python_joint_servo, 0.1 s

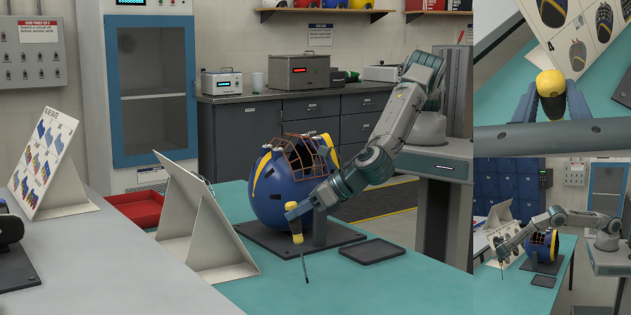R joints -27 70 -18 61 -49 53 119, 775 42 922, 39 -72 -57, -90 -44 -5, 33. Torso joints 596. Base. Camera 1719 820 1331, -68 -70 -22, -71 70 -1
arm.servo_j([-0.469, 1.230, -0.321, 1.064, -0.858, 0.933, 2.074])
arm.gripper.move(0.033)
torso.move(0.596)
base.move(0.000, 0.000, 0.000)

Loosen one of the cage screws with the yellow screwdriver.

arm.servo_j([-0.612, 1.286, -0.455, 1.155, -0.986, 0.928, 2.231])
arm.gripper.move(0.025)
